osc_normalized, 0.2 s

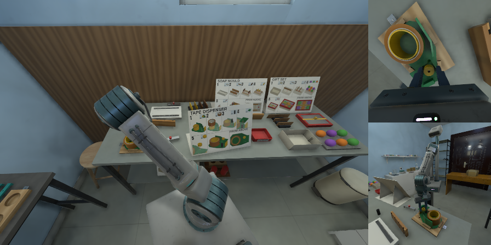R 581 143 87, 0 0 -100, 60 -80 -1, 33. Base. Head -25 46. Camera -3 116 732, 63 -29 -72, -42 -91 0

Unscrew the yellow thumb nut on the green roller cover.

[0.001, 0.001, 0.002, 0.001, 0.000, -0.010, 1.00, 0.000, 0.000, 0.000, 0.000, 0.000]
